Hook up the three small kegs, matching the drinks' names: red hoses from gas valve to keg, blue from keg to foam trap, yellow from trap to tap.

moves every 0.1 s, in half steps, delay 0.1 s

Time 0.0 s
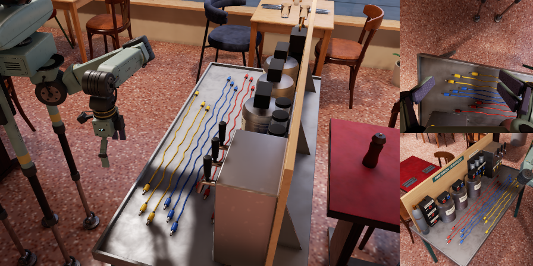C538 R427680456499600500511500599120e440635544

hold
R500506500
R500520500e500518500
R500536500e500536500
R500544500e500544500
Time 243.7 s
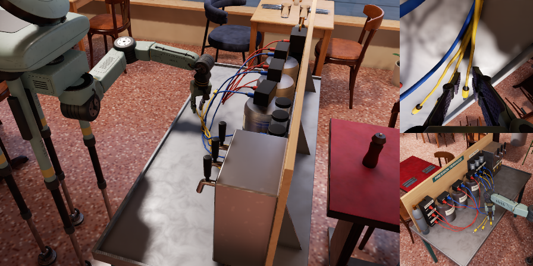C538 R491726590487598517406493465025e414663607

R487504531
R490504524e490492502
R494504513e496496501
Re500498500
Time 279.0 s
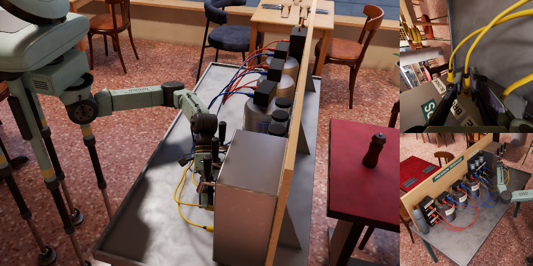C538 R500706427500565424519574564015e468688555

hold
R502502500498504498500
R506504497497506494500
R513504496
R519500495500500498500
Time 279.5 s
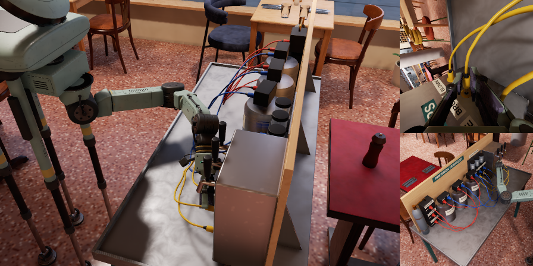C538 R500706427500564424522575563015e468689554

R517500495
R515500495500498498500
hold
hold
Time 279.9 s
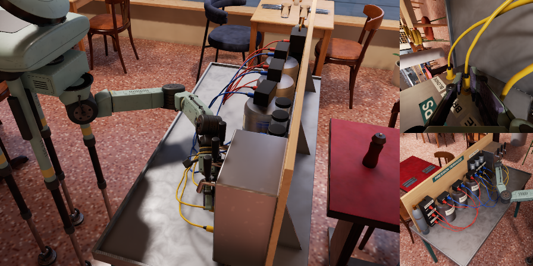C538 R503706426499565424523574563015e469689553

R514500498
R520500497
R528500495
R530500497497496496500e503492493
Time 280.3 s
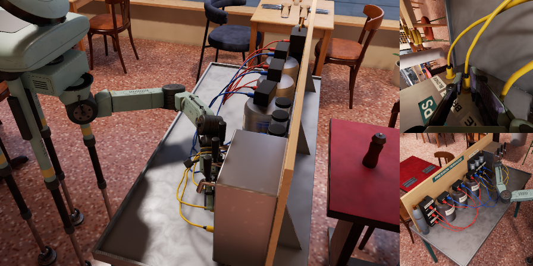C538 R504706426499565424523574563015e469689552

R532500497497494494500e502490498
R536500496497492494500e501498496
hold
hold
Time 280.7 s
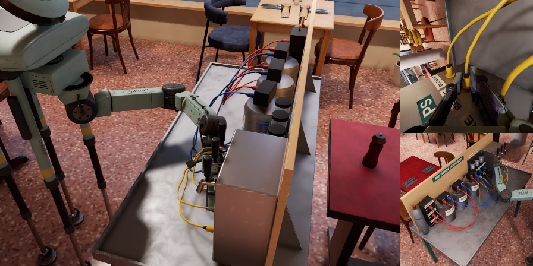C538 R505707425498565424523574563016e469689551

R524498498497494494500
R516498497497496496500
R508498499498498498500
R502498500
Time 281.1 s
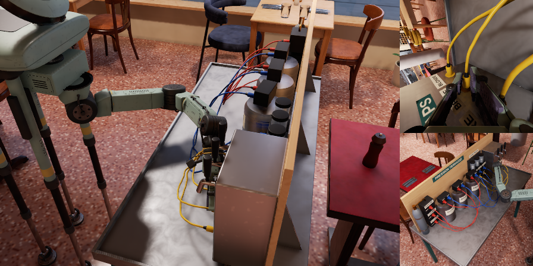C538 R505707425498565424523574563015e469689551

R502498500500500500500
R502498500500500500500
hold
hold
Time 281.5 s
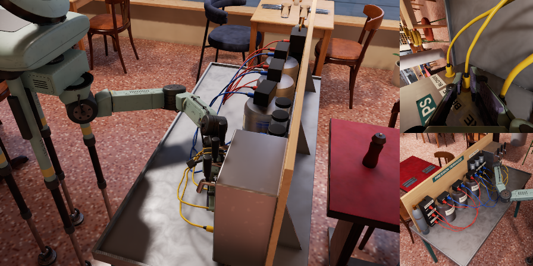C538 R505707425498565424523574563015e469689551

R506498501497496496500
R510498500497494496500
R520498501497494494500
R530498499497494494500
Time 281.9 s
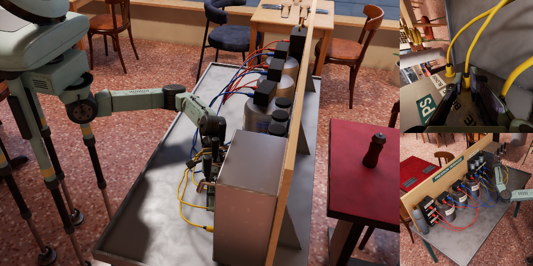C538 R505707425499565424523574563015e469689551

R534498498
R534498498
hold
R532498497
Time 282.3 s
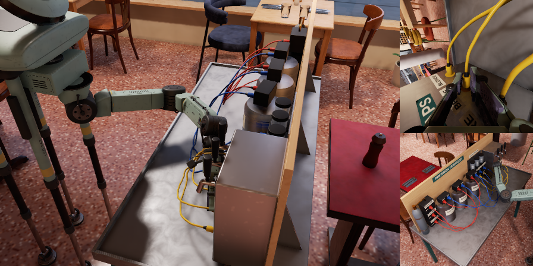C538 R506707425498565424523574563015e469690550

hold
R532500499
hold
R532498499
hold
R530498499
R524498500497494494500
R514498500497496496500e499492506
R506496501500498498500
R500496500
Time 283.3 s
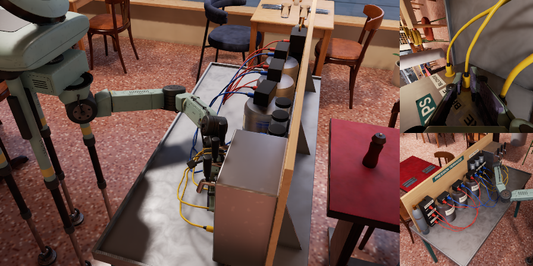C538 R506707425498565424523574563015e469689551

R498496502500500500500
hold
hold
R500498502498498498500
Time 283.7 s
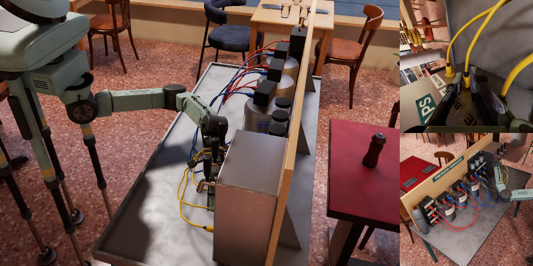C538 R506707425498565424523574563015e469689551

R500498502498498498510
hold
hold
R500500500
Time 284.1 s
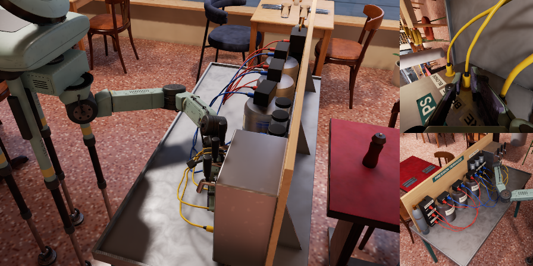C538 R506706425499565424523574563021e469689551

hold
R494502499503502508500
R486504500505504515500
R484504501505506517500
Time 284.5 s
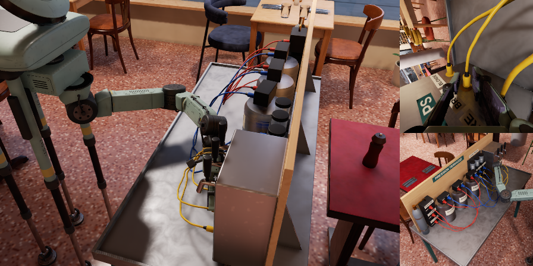C538 R505706425497565424521574563026e469689551

R486504500505506515500
R490502500502504510500
R496502501501500504500
R500500500
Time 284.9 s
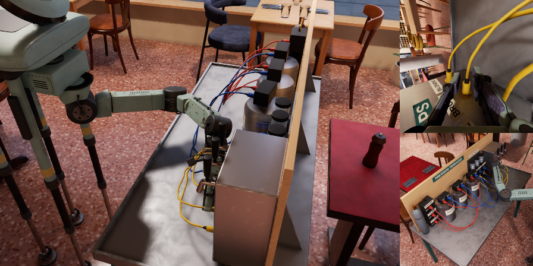C538 R502707425487566426516575564026e470690548

R500500500500500500474
hold
hold
hold
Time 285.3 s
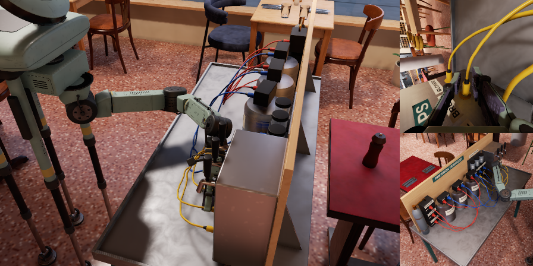C538 R502707425487566426515575565021e470690548

hold
hold
hold
hold
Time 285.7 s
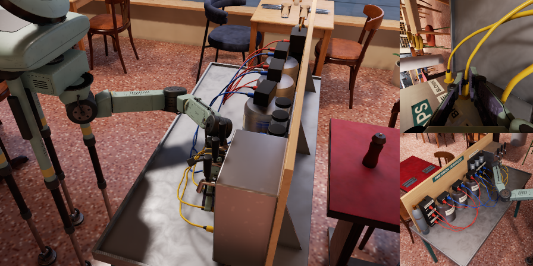C538 R502707426487566426515575565011e470690548

hold
hold
R506498499500500498500
R514498498499498496500
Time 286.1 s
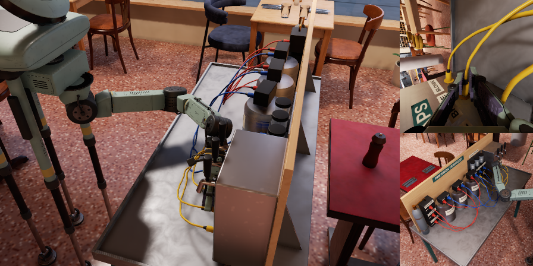C538 R502707426487566426514575565011e470690548

R524498496497496494500
R532498497497494494500
R540498495
R543498493497492492500
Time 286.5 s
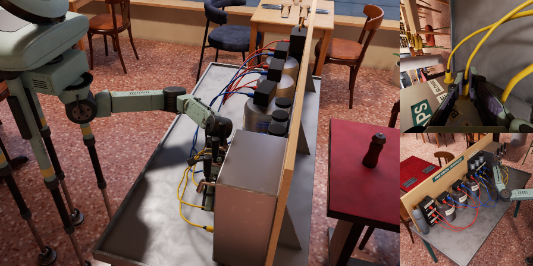C538 R502708426486567427515574566010e470690547

hold
R534500496495492493500
R528498497495494495500e499492506
R518498497497496496500e500494502
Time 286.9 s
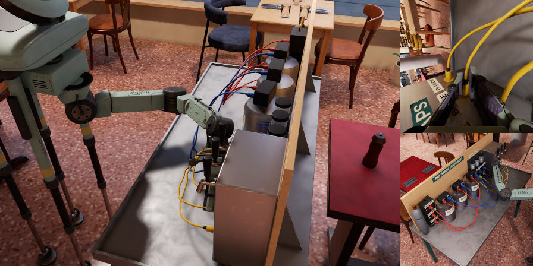C538 R503707425487567427515574565010e470690547

R510498498497498496500
R502498498498500498500
R502498498
hold
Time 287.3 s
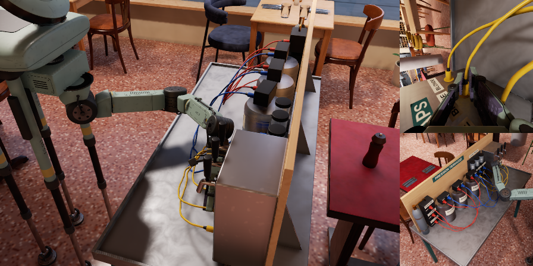C538 R503707425487567427515574565010e470689547

hold
R500500500500500500500
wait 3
R498500500500500500514
hold
hold
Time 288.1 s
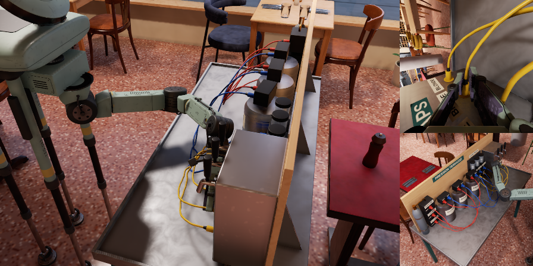C538 R503707425487567427514574565017e470689547

hold
hold
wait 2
R500496502
R499492506500502498500
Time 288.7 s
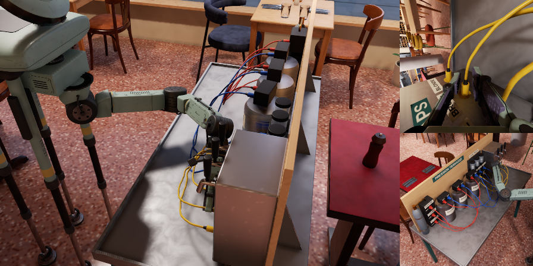C538 R503707425487567427515574565025e470689547

R492486515
R480478526502500500500
R463470535508500499500
R447466537516500497540
